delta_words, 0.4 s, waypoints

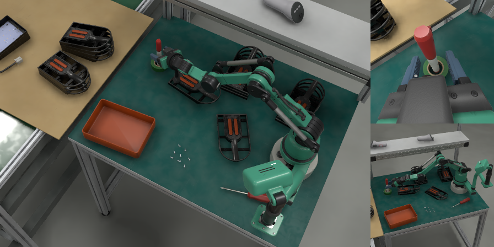R -54 1238 1011, -48 51 72, 83 0 56, 46. Camera 2063, 2 86 51, 100 -3 0

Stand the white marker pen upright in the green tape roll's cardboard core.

R right 16 up 9 near 23 ccw 1 open 30
